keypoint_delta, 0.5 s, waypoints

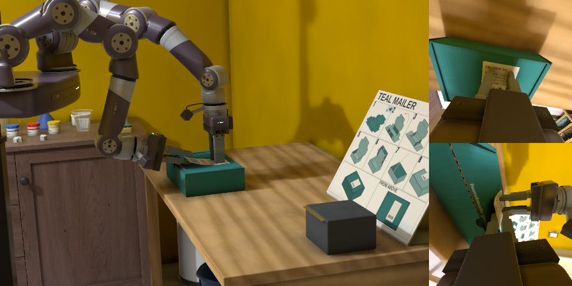R -95 456 1931, 93 27 26, 26 -96 7, 12. L -10 465 1953, 1 100 0, 27 0 -96, 30. Base. Camera 1322, -1 21 98, 100 4 0

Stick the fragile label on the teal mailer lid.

R451485487487528497495531499 L501506501497499503499499495 B500500500
